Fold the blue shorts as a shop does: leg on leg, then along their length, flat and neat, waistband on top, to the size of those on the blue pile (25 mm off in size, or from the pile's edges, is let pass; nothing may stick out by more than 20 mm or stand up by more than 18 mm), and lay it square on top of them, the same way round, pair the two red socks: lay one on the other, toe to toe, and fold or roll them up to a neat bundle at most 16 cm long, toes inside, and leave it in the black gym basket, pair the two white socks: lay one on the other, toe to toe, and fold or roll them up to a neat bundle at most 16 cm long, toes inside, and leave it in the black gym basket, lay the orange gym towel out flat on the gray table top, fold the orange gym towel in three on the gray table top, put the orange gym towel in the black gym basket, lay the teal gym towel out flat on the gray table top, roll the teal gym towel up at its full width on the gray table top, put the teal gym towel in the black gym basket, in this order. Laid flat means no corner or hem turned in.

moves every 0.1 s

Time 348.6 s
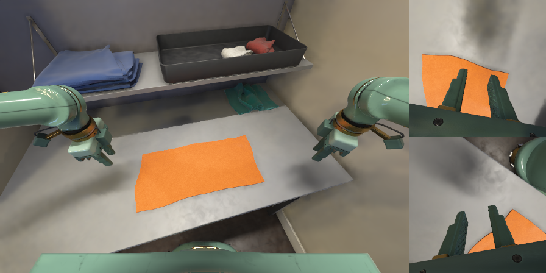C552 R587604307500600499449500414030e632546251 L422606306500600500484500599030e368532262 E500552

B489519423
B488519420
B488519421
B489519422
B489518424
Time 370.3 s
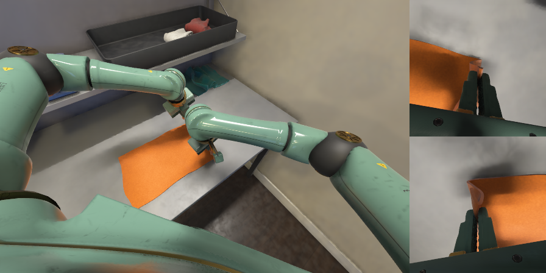C554 R502625321513596527424527440005e564567281 L475620361507594534577473558005e410544317 E517554

R488501492504501493500 L485503490503501493500
R488503491504501493500 L485505490503501493500
R488504491504501493500 L485506490503501493500
R489504492504500494500 L486507490503501493500
R490505493504500494500 L488507491503501493500
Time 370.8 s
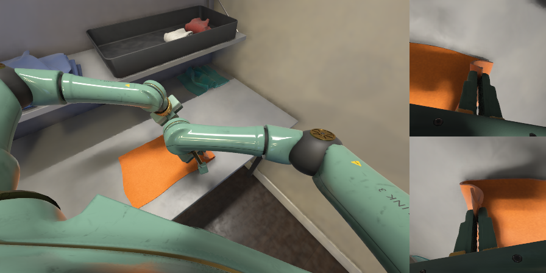C554 R496627317525591533428540444005e553566282 L467624356519590539573460555005e396547309 E517554

R491506493504501494500 L489508492503501494500
R492506494504501495500 L490508494503501494500
R493506495503500496500 L491508494503501495500
R494506496502500496500 L493508494503501495500
R495507495502500496500 L494509495502500496500
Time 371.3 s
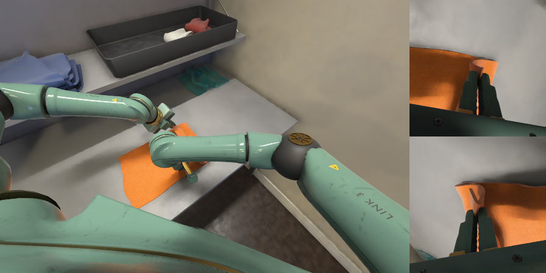C554 R492631314533586538431550447005e544567280 L462629353529585543570450552005e388550302 E517554

R495508496502500496500 L494510496502500496500
R496508497502500497500e489508494 L494510497502500496500
R496508497502501497500e491511492 L495510497502501497500
R497508497502501497500e492514491 L496509497502501498500
R498507498502500498500e494514492 L497507497502500498500
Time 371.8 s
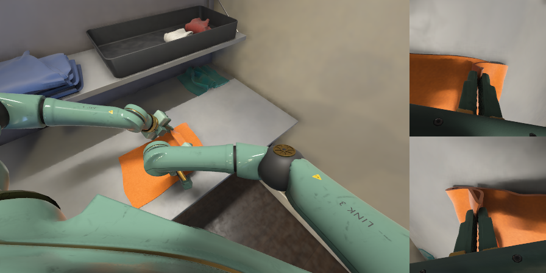C554 R490636312538583540434555449005e538572277 L460634351533582546567445549005e385553298 E517554

Re497509495 L499504498501500498500
R500500499501500499500 L500501499
hold
hold
R502498501498500502510 L502497502499500502510
